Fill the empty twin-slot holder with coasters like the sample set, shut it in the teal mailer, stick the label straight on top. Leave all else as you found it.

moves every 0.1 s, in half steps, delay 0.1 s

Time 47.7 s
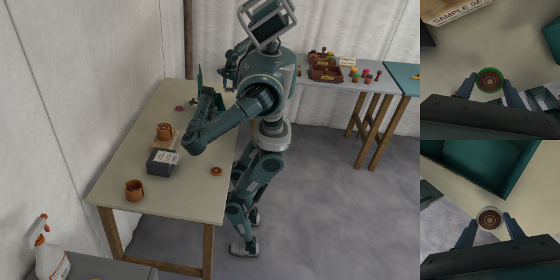C539 R535727658500600500426500567058e597639686 L500730551500600500567500575058e489689479

B497500501
B489502502
B477504505
L504498499500502500500 B465506507
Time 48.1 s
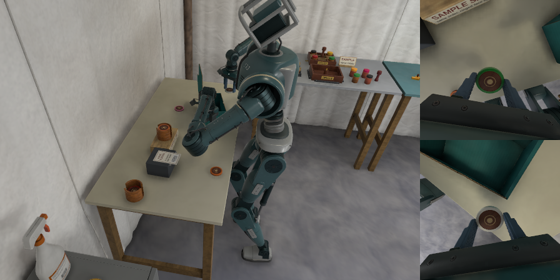C539 R538727657500600500425500566058e600639685 L504730549500600500566500575058e494689477

B455508509
R502500500 B447510511
B441511513
B437511514
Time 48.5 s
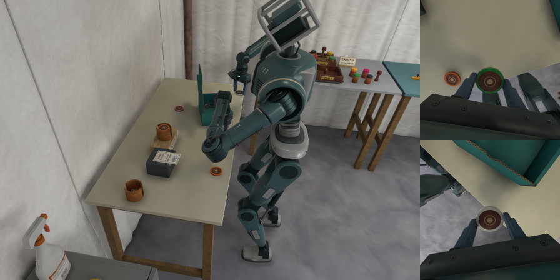C539 R556727648500600500423500564058e617639678 L525730539500600500564500576058e517689467

B435511514
L500500500 B435511514
B438511513
B443511512
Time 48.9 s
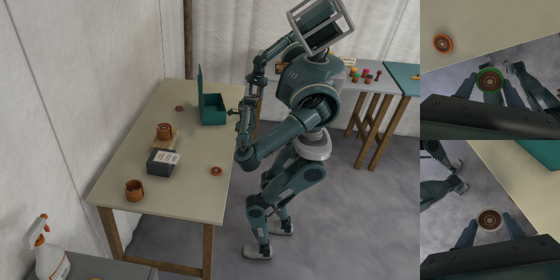C539 R579727638499600500421500561058e638639670 L553730528500600500561500579058e547689455

B450509511
B459507509
B469505506
B481504504
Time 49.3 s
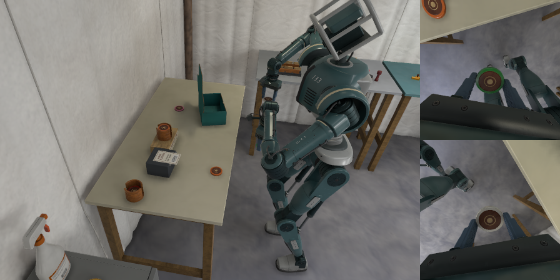C539 R594727631499600500419500559058e653639666 L571730521500600500559500581058e568689448

hold
B504503507
B515507517
B525513530
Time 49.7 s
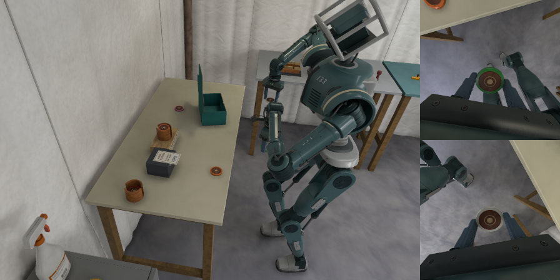C539 R591727629499600499418500557058e649639664 L571730518500600500557500582058e569689445

B534519541
B542524551
B549528559
B553531566
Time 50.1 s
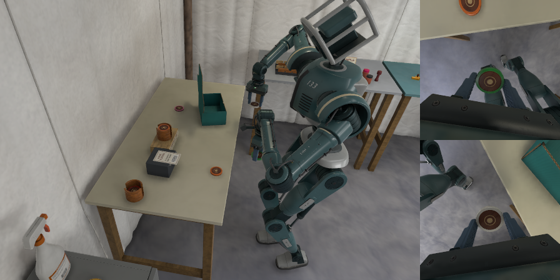C539 R560727611500600499410500544058e612639654 L556730498500600500545500590058e565689425

B556532569
B558533572
B557533571
B555532568
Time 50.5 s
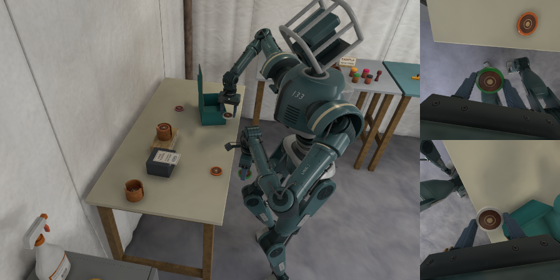C539 R520727577500600500403500524058e562639631 L540730466500600500525500597058e564689397

B551530562
B545526556
B537521546
B529516536
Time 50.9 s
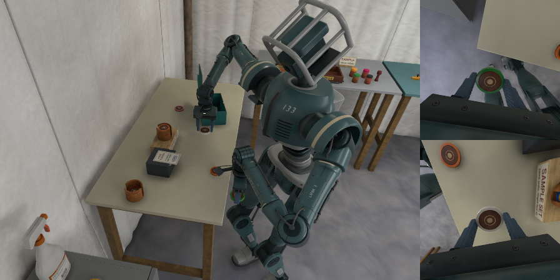C539 R494727545500600500400500508058e527639605 L533730439500600500508500600058e568689375

B520511524
B510505512
hold
hold
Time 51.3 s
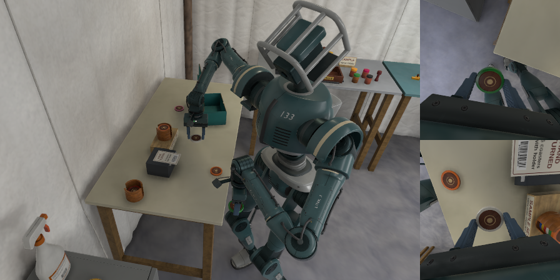C539 R488727535500600500400500503058e518639596 L531730431500600500504500600058e570689369

hold
hold
hold
hold
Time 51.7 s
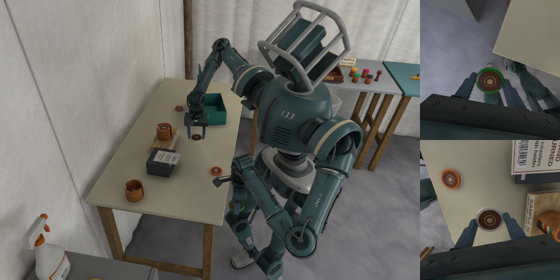C539 R489727536500600500400500503058e518639597 L532730431500600500504500600058e570689369

R500484500
R494470494
R472470469
R449482445500498500500
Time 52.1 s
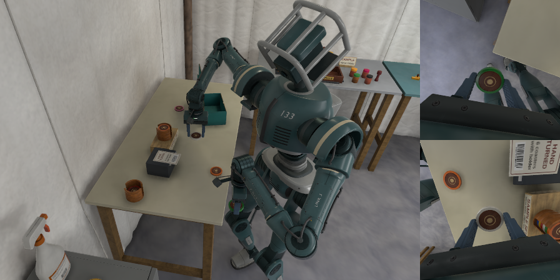C539 R486723533500600499400500503058e517640596 L532730431500600500504500600058e570689369

R433496428
R427510423500496500500
R426516420
R426516420
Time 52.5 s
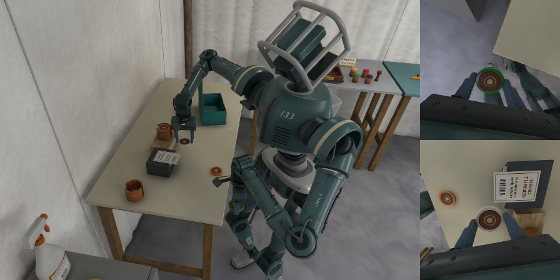C539 R472724517500600500400500501058e499653586 L531730431500600500504500600058e570689369

R425516422500498500500
R425516422e434540422
R425516422501496503500
R425516422
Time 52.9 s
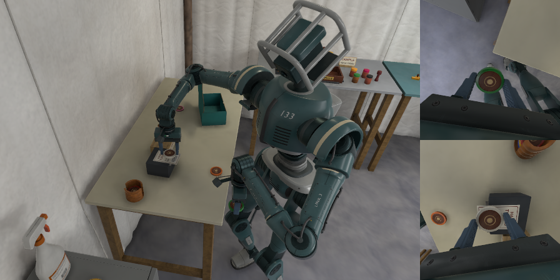C539 R456727500501600500400501499058e484663569 L531730431500600500504500600058e570689369

R428518421499498502500
R426516420499498502500
R425516422499496502500
R425516422
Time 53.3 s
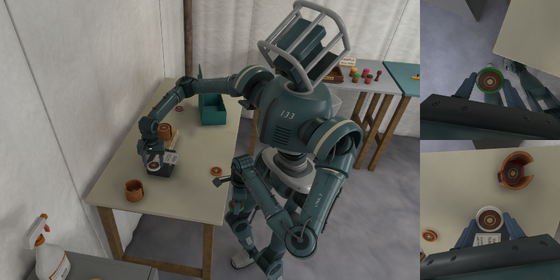C539 R440730483501600500400501497058e475669549 L531730431500600500504500600058e570689369

R428516425499498502500
R430514429
R446512445501498503500
R465508465
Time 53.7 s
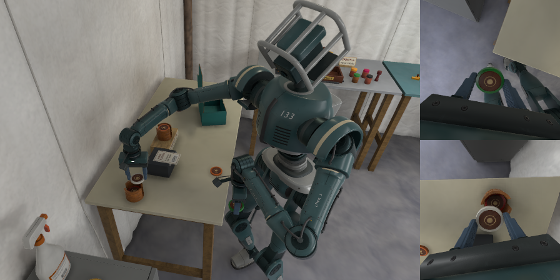C539 R427733468501600500400501496058e472671528 L531730431500600500504500600058e570689369

R483504485
hold
hold
hold
hold
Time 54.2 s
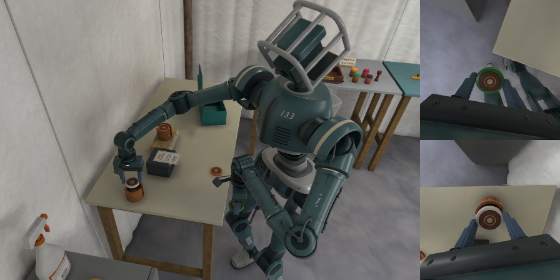C539 R425734466500600500400500496058e472671524 L531730431500600500504500600058e570689369

hold
R499500502
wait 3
R501508503500502500500
R502516504498504499500
R501524503
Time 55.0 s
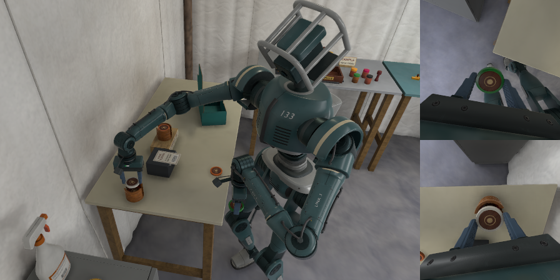C539 R425735467500600500400500497058e472672525 L531730431500600500504500600058e570689369

R500530500500502500500
R501540498
R500544500e504512489
R499540502e503508490
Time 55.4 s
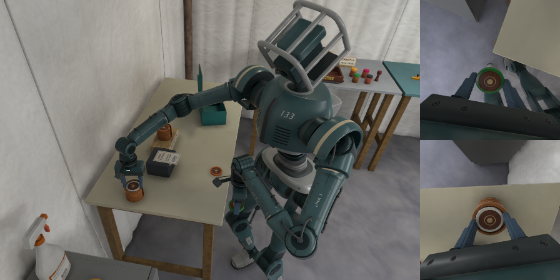C539 R425743467500600500400500498058e473675523 L531730431500600500504500600058e570689369

R500528500500500500514
R500516500
R500506500
hold
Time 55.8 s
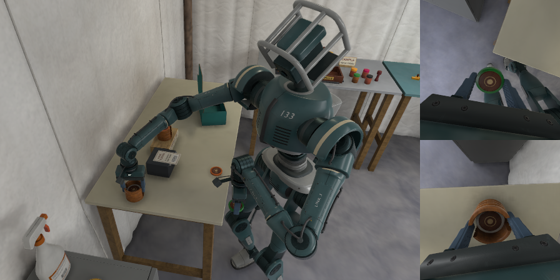C539 R425748467500600500400500498072e474676522 L531730431500600500504500600058e570689369

hold
R500500500
hold
R500498500
R500484500
R500464500
R500434500
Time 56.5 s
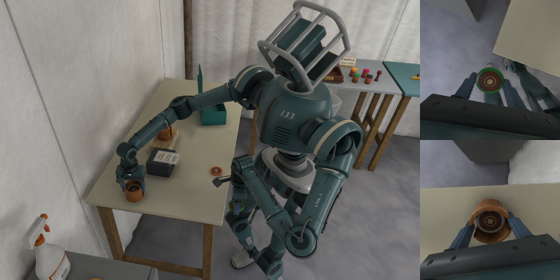C539 R425745467500600500400500498072e473675523 L531730431500600500504500600058e570689369

R502412501
R505396503
R510394506
R516392512
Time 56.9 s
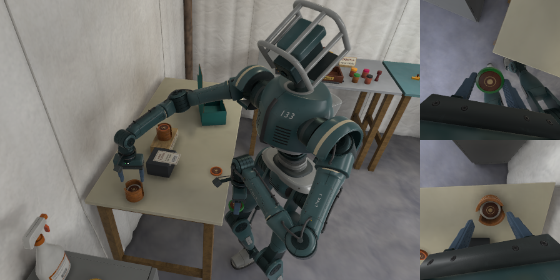C539 R425726467500600500400500498072e471667528 L531730431500600500504500600058e570689369

R523396516e494458534
R532400521e495456536
R539402525
R546406529
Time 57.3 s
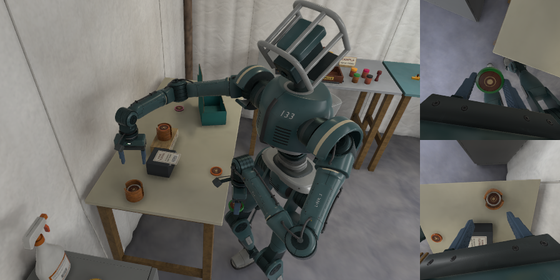C539 R431704471500600500400500498072e470658536 L532730431500600500504500600058e570689369

R549408531
R551410532e505448542
R552410533e510432543
R552414533e515426546
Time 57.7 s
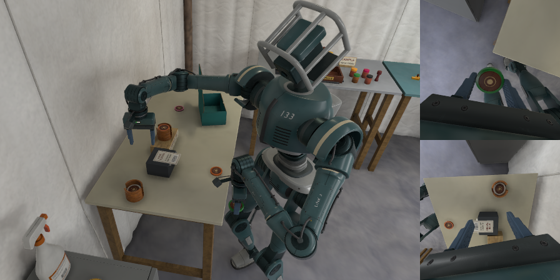C539 R441684478499600500400499498072e471648546 L531730431500600500504500600058e570689369

R547420530e517428538
R535440523e514450524
R522460513e510470515
R510482506
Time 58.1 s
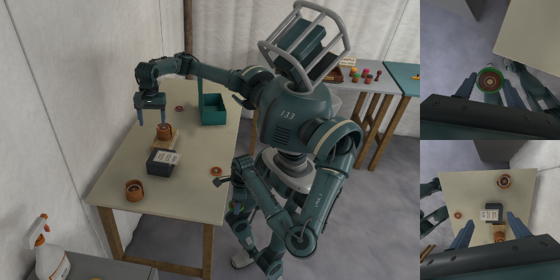C539 R450669483499600500400499498072e474637552 L532730431500600500504500600058e570689369

R503494502
hold
hold
B499499497
B497495487
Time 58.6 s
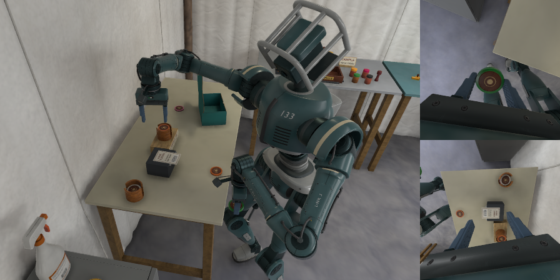C539 R451668484500600500400500498072e475636552 L531730431500600500504500600058e570689369

B494491474
B491486460
B488482448
B486478438
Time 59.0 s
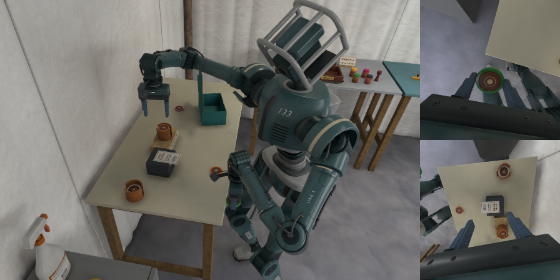C539 R452668501500600500400500507072e483636570 L528730442500600500513500599058e558689378

B484476431
B483474426
B482474424
B482474424
